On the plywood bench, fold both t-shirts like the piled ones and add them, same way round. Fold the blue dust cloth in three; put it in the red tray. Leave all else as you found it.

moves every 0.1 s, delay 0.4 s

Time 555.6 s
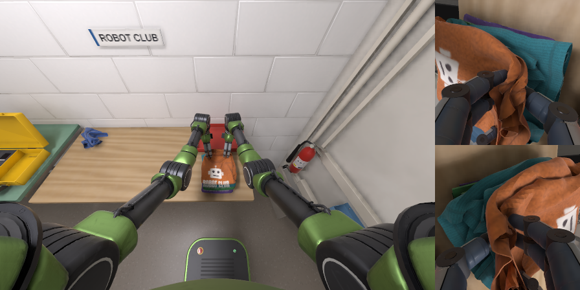C552 R521692377486579440494439421000t500492645i512509648m488508648e545624313 L494692377515579440492561579000t500508646i512494647m488494648e467626313 E500552

hold
hold
hold
hold
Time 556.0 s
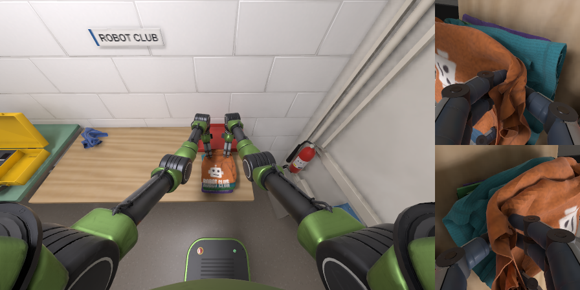C552 R521693378486577438494437423000t500492645i512509648m488508648e545621315 L494693378515577438492563577000t500508646i512494647m488494648e467623315 E500552

hold
R500499497
L499499498
hold
R500498498
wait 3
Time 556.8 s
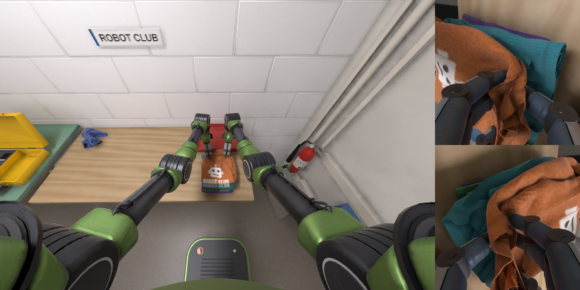C552 R521693378486577438494437422000t500492645i512509648m488508648e545621315 L494693378515577438492563577000t500508646i512494647m488494648e467623315 E500552

hold
Rt500515493i500484493m500486493 Lt500484492i500512494m500514493
Rt500504497i500495496m500497496 Lt500495496i500501497m500503496
Rt500491500i500507498m500508498 Lt500509499i500489499m500490498
Rt500486501i500511498m500512499 Lt500514500i500486500m500486499
Rt500486501i500512499m500512500 Lt500515501i500485501m500485500
Rm500508500 Lt500508501i500492501m500491501
Rt500497500i500503500m500503500 Li500497500m500497500
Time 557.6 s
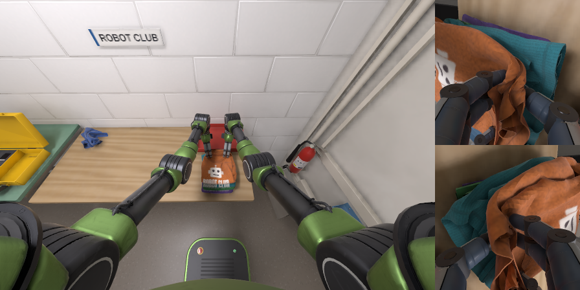C552 R521693378486577438494437422002t500491645i512510648m488510647e545621315 L494693378515577438492563577000t500508645i512492646m488492647e467623315 E500552

Rt500501500
Lt500499500
Rt500504498i500497499m500497499
Rt500507498i500494499m500494499
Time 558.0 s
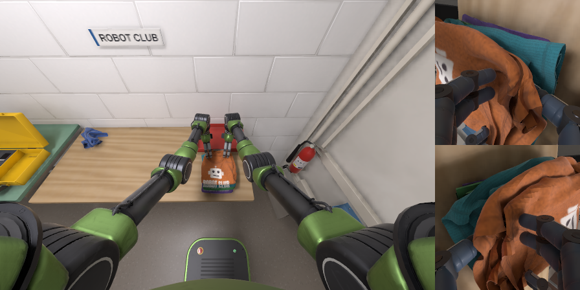C552 R521693378486577438494437422028t500477646i512522646m488522646e545621315 L494693378515577438492563577027t500523646i512478647m488478647e467623315 E500552

Ri500495499m500495499
Rt500503500i500498500
Ri500499500
hold
Rt500499501m500500501
Ri500501501
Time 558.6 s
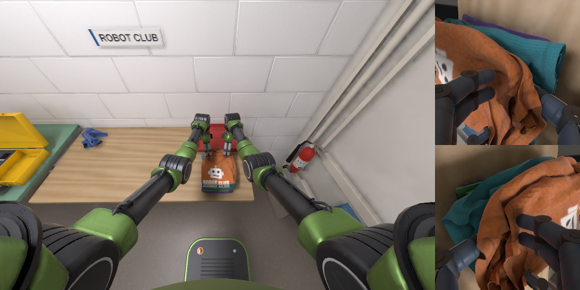C552 R521693378486577438494437422017t500483644i512517646m488517646e545621315 L494693378515577438492563577026t500522646i512479647m488479646e467623315 E500552

hold
hold
Ri500499500
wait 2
R501497501501500500500 L500497501501500500500
R500495505502500499500 L500495505503500500500
R500492509504500499500 L500492509505500499500
R500490512506501500500 L500489512506499499500
R500488513508501500500 L500487513507499500500
R501487514509501500500 L500486514508499500500
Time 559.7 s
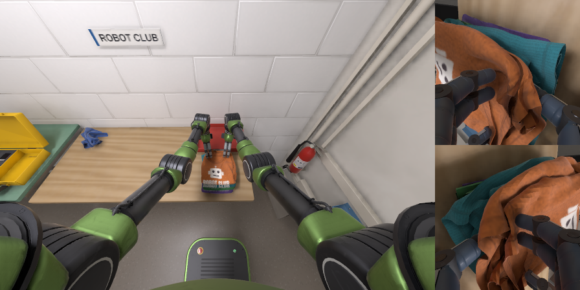C552 R521693378486578438494437422017t500482645i512517646m488517646e545621315 L494693378515578439492563577026t500522646i512479647m488479646e467623315 E500552

R500486513509501500500 L500485514509499500500
R500485513510501500500t500496500i500504500m500504500 L500485513510499500500
R500483511511501500500t500495500 L499483511511499501500
R500481508512500500500 L499482508512499501500
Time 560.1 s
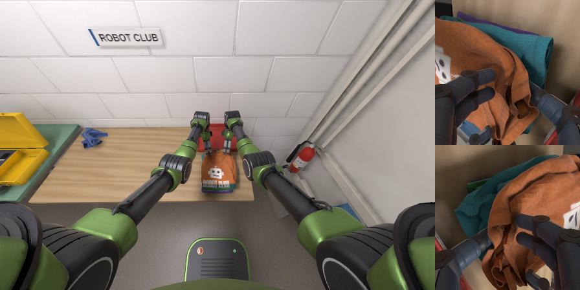C552 R521690383486582444493443418017t500482645i512517646m488517646e545621315 L494690383515582444492557582026t500522646i512479647m488479646e467623315 E500552

R500480504512500500500 L500480504513499501500
R500479500512501500500 L500479500513499500500
R500478498512501500500 L500478498512499500500
R500478496512501500500 L499478496511499500500
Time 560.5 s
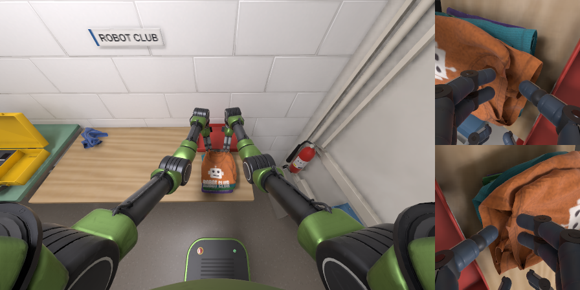C552 R521686387485587453492451413022t500480645i512519646m488519646e545624313 L494686387516587453491549587026t500522646i512479647m488479646e467625314 E500552

R500478497511501500500 L500478496511499500500
R500479496511501501500 L500479496511499501500
R500479496510501501500 L500479496511500501500
R500480495510500500500 L500479496510500500500
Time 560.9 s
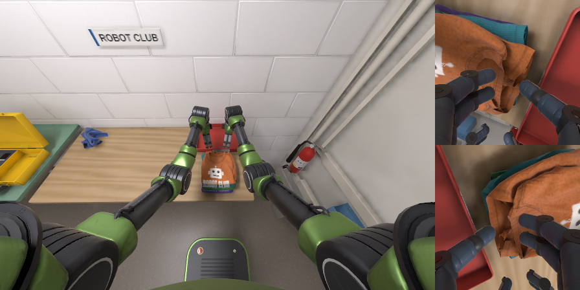C552 R521679389485593465491464407026t500478645i512521646m488521647e546631307 L494679389516593466490536593026t500522646i512479647m488479646e466632308 E500552

R500482496508500500500 L500482496508500500500
R500486496506500500500 L500487496506499500500
L500492498
R500496498
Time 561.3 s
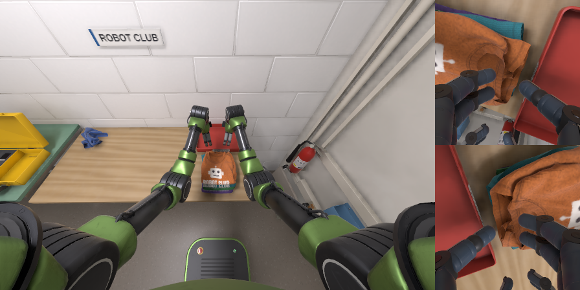C552 R521672389485597479490478403026t500478645i512521646m488521647e547637301 L494672388516597480489522597026t500522646i512479647m488479646e466638301 E500552

L500498499
hold
hold
hold
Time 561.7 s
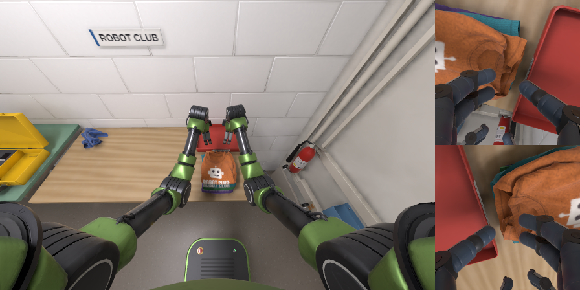C552 R521668388485598486490484402026t500478645i512521646m488521647e547639299 L494667388516598487488515598026t500522646i512479647m488479646e466640299 E500552

B500501500
B501505500
B502510500
B503515500
B504520500
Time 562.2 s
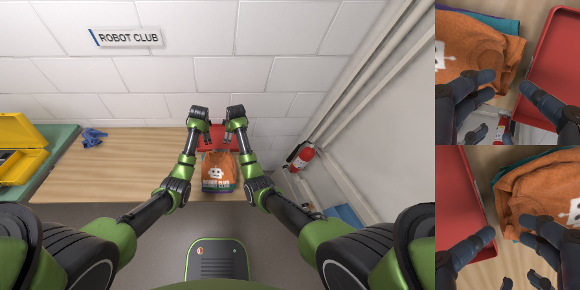C552 R521668388485598486490484402026t500478645i512521646m488521647e547639299 L494667388516598487488515598026t500522646i512479647m488479646e466640299 E500552

B505525500
R498499499 B505530500
B506535500
B507540500
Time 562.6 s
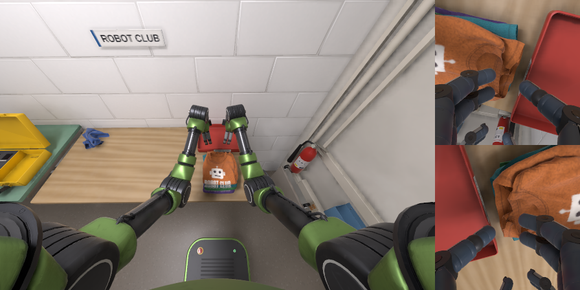C552 R521668388485598486490484402026t500478645i512521646m488521647e546639299 L493667388516598487488515598026t500522646i512479647m488479646e465639299 E500552

B508544500
B509548501
B510552501
B510556500
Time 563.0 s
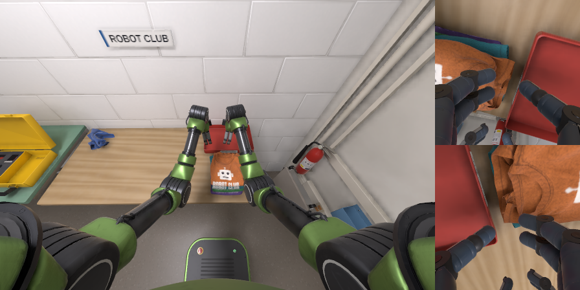C552 R521668388485598486490484402026t500478645i512521646m488521647e546639299 L494667388516598487488515598026t500522646i512479647m488479646e465640299 E500552

B511559500
B511562500
B512565500
B512568500
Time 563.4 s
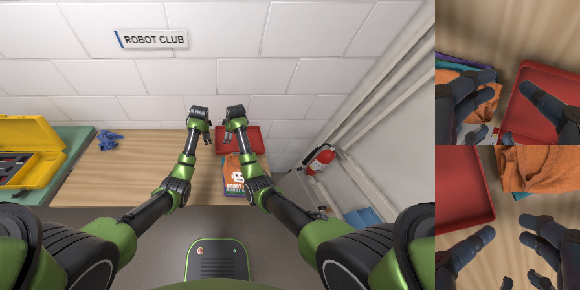C552 R521667388485598486490484402026t500478645i512521646m488521647e546639299 L494667388516598487488515598026t500522646i512479647m488479646e465639299 E500552

B513570501
B513572501
B514573500
B514574500
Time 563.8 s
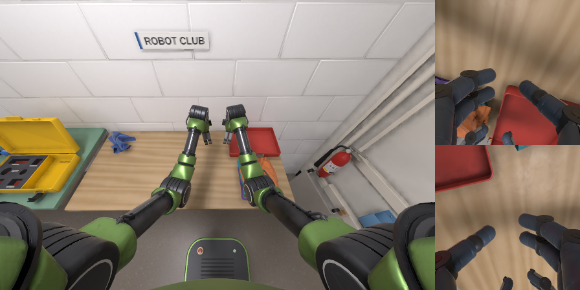C552 R521667388485598486490484402026t500478645i512521646m488521647e546639299 L494667388516598487488515598026t500522646i512479647m488479646e465640299 E500552

B514575500
B514576500
B514576500
B514576501
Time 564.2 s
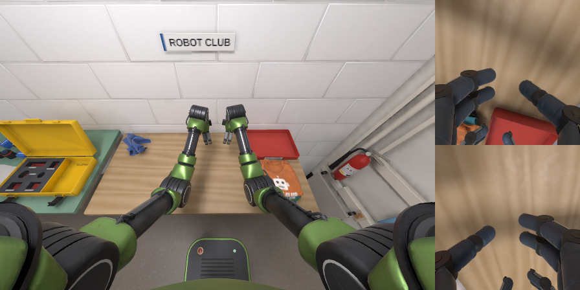C552 R521667388485598486490484402026t500478645i512521646m488521647e547639299 L494667388516598487488515598026t500522646i512479647m488479646e465639299 E500552

B513575501
B513574500
B513572500
B513570500
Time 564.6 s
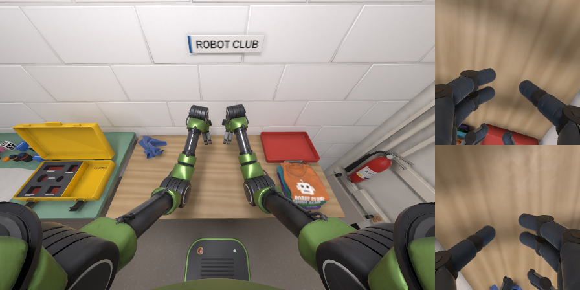C552 R521667388485598486490484402026t500478645i512521646m488521647e547639299 L494667388516598487488515598026t500522646i512479647m488479646e465640299 E500552

B513568500
B513566500
B512564501
B511561501
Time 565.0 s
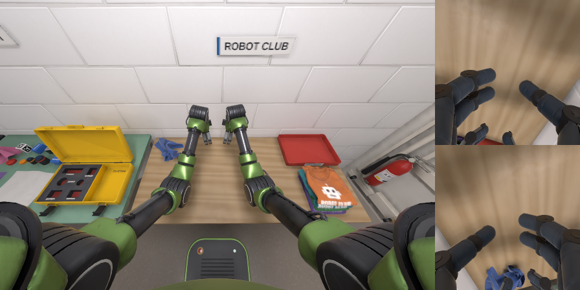C552 R521667388485598486490484402026t500478645i512521646m488521647e543639300 L494667388516598487488515598026t500522646i512479647m488479646e462640300 E500552

B510557500
B510553500
B509549500
B508546500
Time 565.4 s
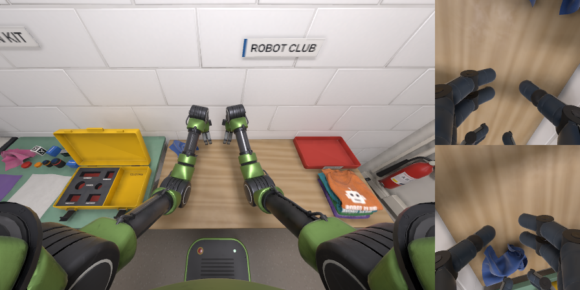C552 R521668388485598486490484402026t500478645i512521646m488521647e547639299 L494667388516598487488515598026t500522646i512479647m488479646e466639299 E500552

B507541500
B507537500
B506532500
B505527500
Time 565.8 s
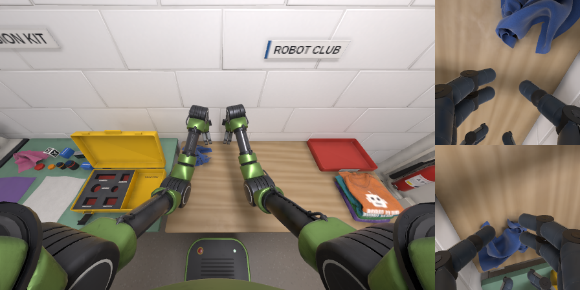C552 R522667388485598486490484402026t500478645i512521646m488521647e545639299 L494667388516598487488515598026t500522646i512479647m488479646e464640300 E500552

B504522500
B503517500
B502512500
B501506500
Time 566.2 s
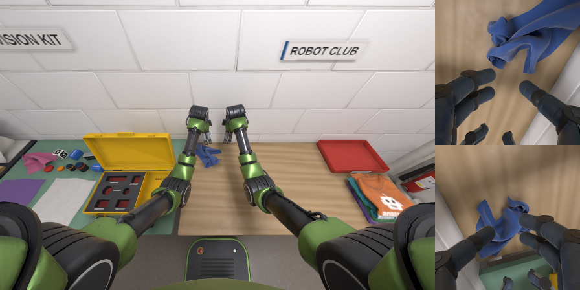C552 R522667388485598486490484402026t500478645i512521646m488521647e547639299 L494667388516598487488515598026t500522646i512479647m488479646e466640299 E500552

hold
hold
R501503500501500501500t500496500i500504500m500504500 L499503500500497501500t500502500i500498500m500498500
R500507502t500489500i500511500m500511500 L495507502500494502500
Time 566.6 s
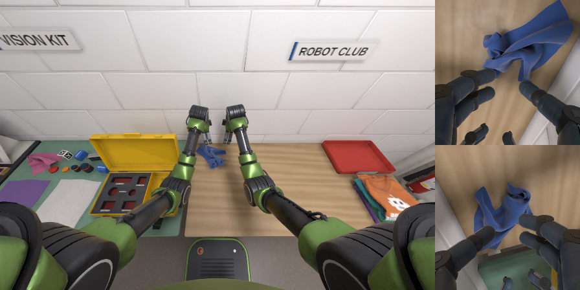C552 R522667388485598486490484402026t500478645i512521646m488521647e547639299 L494667388516598487488515598026t500522646i512479647m488479646e466640299 E500552

R499513504502499502500 L490513504501490503500i500499500
R498517506503499503500 L487517506501487505500
R499521507504498504500 L486521506501485505500
R499523507505498504500 L487523507501484506500
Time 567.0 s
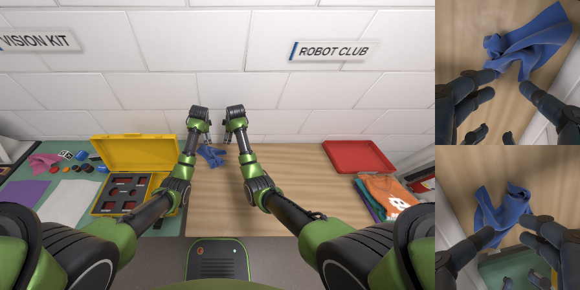C552 R521668388485598486490484402027t500477645i512521646m488521647e546639299 L494667388516598487488515598027t500522646i512478647m488478646e465640299 E500552

R500525507505498503500m500501500 L487524507502484506500
R499525507504499503500 L487525507502484506500
R499526507504499503500 L487526507503484506500
R499527507504499503500 L487527507503484506500
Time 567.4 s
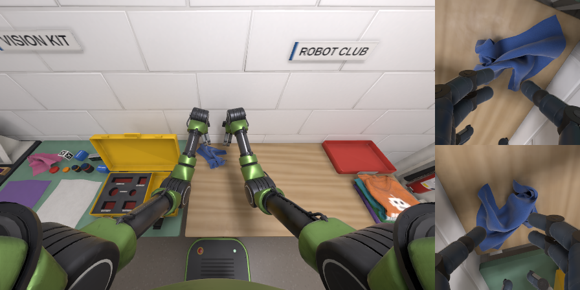C552 R521673390482598488491487401047t500467645i512531647m488531647e548640298 L490673390514598489474514596030t500524646i512477647m488477646e466640299 E500552

R499528507505498503500 L488528507503485505500
R499529507505498503500 L488528506503485505500
R499530507505498503500 L489529506503485505500
R499529506504499503500 L490529505503486505500
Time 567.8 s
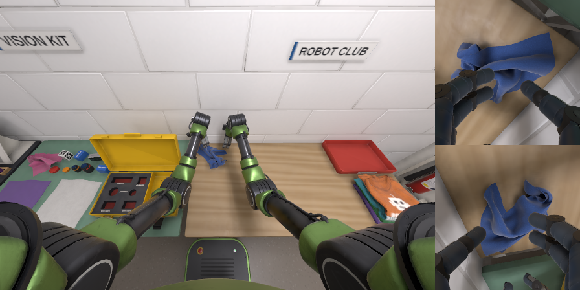C552 R520681393479597492494491401048t500467645i512532647m488532647e549641296 L486681393509599493456510589030t500524646i512477647m488477646e466640299 E500552

R499525504503499502500 L492525505503488504500
R500519503503499501500 L494519503502491503500
hold
R500505500
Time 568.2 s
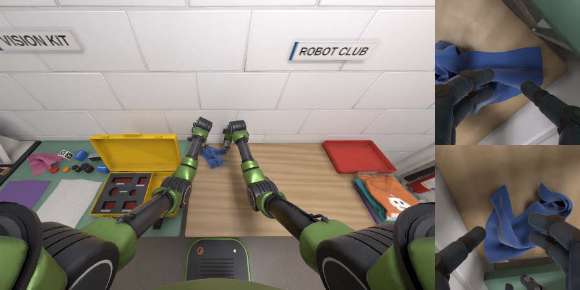C552 R520691396476597497496496400048t500467645i512532647m488532647e550642295 L482691396504600497441505581030t500524646i512477647m488477646e466639299 E500552

L499500499
hold
hold
hold
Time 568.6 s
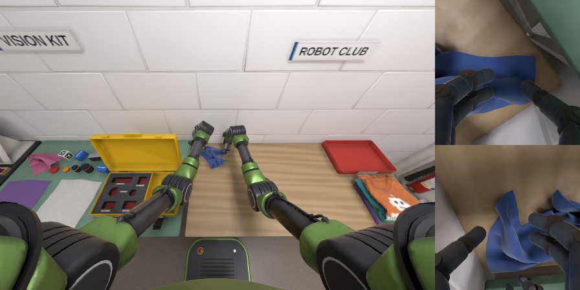C552 R520698397474597499497499400048t500467645i512532647m488532647e550642295 L480698397501600500432501573030t500524646i512477647m488477646e467638301 E500552

hold
hold
R499498500
hold
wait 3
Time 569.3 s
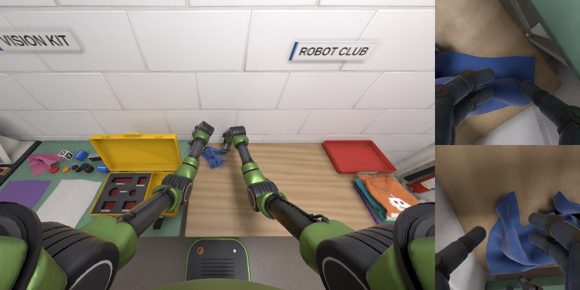C552 R520699398474597500497499400048t500467645i512532647m488532647e550642295 L479699397500600500432500573030t500524646i512477647m488477646e467638301 E500552

R500501499 L499502500
R500504498 L497504501
R500507498 L495507502500500501500
R500509498 L494509503
R500511498 L494511503
R500512498 L494512503501499500500
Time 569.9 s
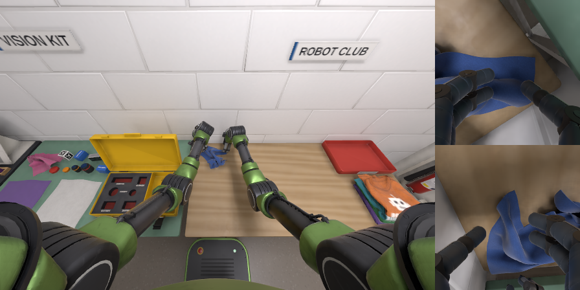C552 R520699398474597500497499400048t500467645i512532647m488532647e550642295 L479699397500600500432500573030t500524646i512477647m488477646e467637301 E500552

R501513498 L496513501
R501514498 L497513500
R500514498 L498513500
R500514499 L499513499
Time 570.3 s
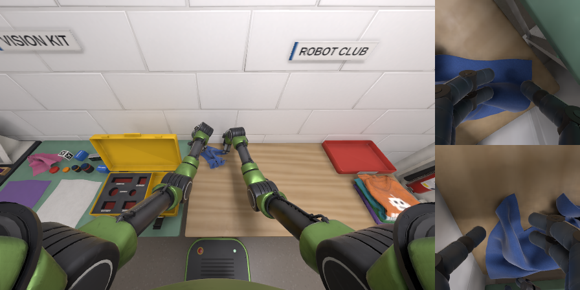C552 R520702398474597500497499400048t500467645i512532647m488532647e550642295 L477702399499600500432500573030t500524646i512477647m488477646e467636303 E500552

R500511499 L499511499
R500508499 L500508499
R500504499
hold
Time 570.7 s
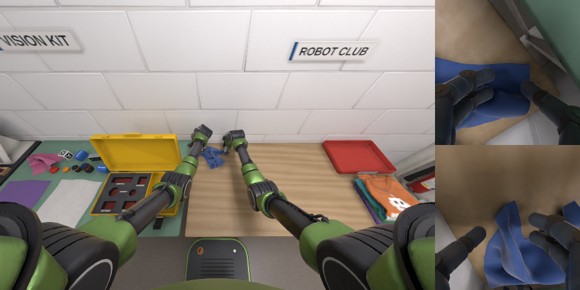C552 R520707397474597500497499400048t500467645i512532647m488532647e550642295 L476707399500600500431500572030t500524646i512477647m488477646e467635304 E500552

R500500499
hold
hold
L500500499
